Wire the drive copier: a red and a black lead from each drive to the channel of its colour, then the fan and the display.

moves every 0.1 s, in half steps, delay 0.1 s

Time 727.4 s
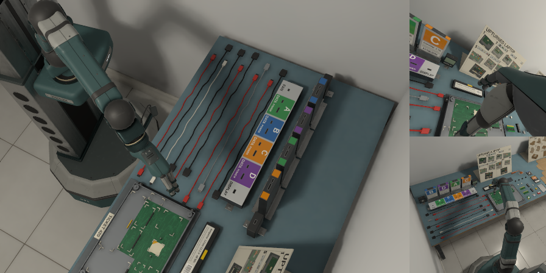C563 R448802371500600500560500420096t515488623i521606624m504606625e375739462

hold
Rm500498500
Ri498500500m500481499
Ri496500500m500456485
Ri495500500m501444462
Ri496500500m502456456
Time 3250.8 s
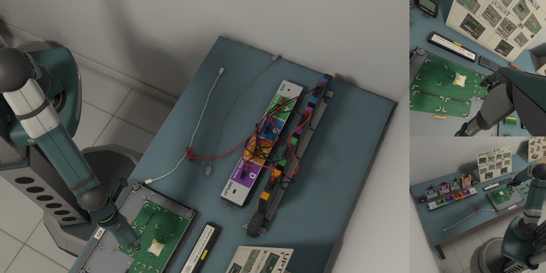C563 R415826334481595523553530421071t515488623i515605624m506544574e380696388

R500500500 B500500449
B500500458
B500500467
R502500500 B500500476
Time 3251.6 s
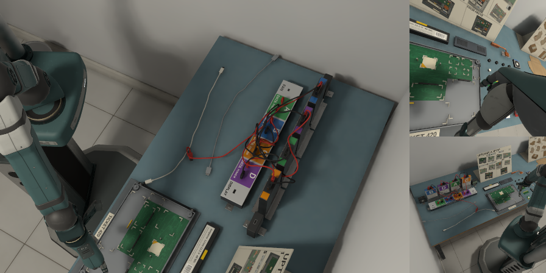C563 R400826323485595526541530414071t515488623i515605624m506544574e374696382

hold
R500500500
B507500500
B522500500
B538500500
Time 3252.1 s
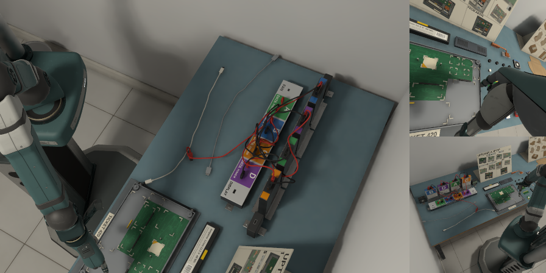C563 R401826323485595526541530414071t515488623i515605624m506544574e378696382

B547500500
B547500500
B539500500
B524500500
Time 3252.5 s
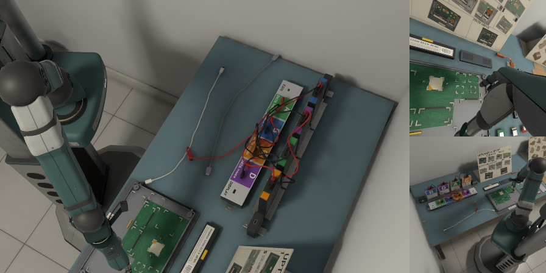C563 R421826322484595526541530414071t515488623i515605624m506544574e396696380

hold
hold
hold
hold
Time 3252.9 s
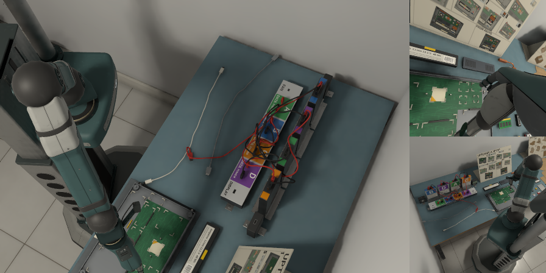C563 R424826322485595526541530414071t515488623i515605624m506544574e398696380

hold
hold
hold
hold
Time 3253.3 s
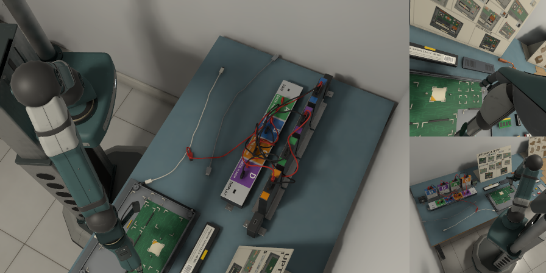C563 R424826322485595526541530414071t515488623i515605624m506544574e398696380

hold
B500500506
B500500518
B500500533
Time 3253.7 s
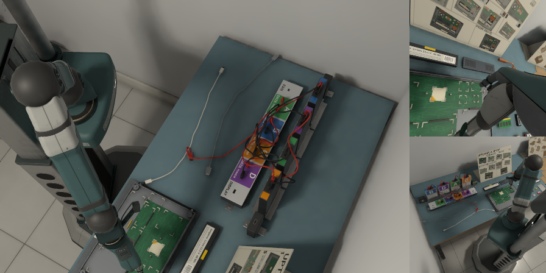C563 R425826322484595526542530414071t515488623i515605624m506544574e399696381

R502500502 B500500546
B500500557
B500500565
B500500571
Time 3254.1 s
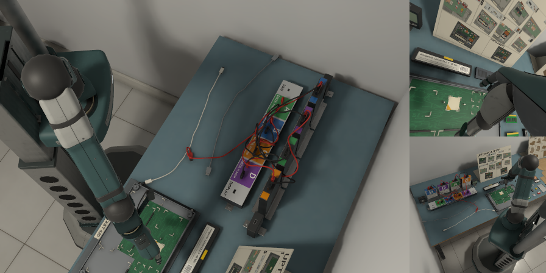C563 R440826332481595523554530421071t515488623i515605624m506544574e406696387

B500500575
B500500575
B500500573
B500500569
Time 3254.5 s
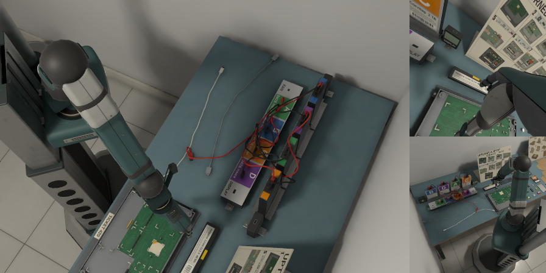C563 R459826350476595518570530435071t515488623i515605624m506544574e414696397

B500500561
B500500551
B500500539
B500500526
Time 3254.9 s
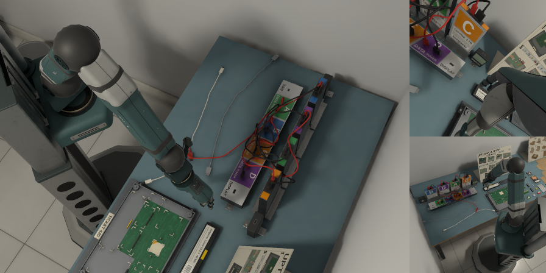C563 R470826368473595514580530448071t515488623i515605624m506544574e418696404

R500500500 B500500512
R499500497
hold
R500500500
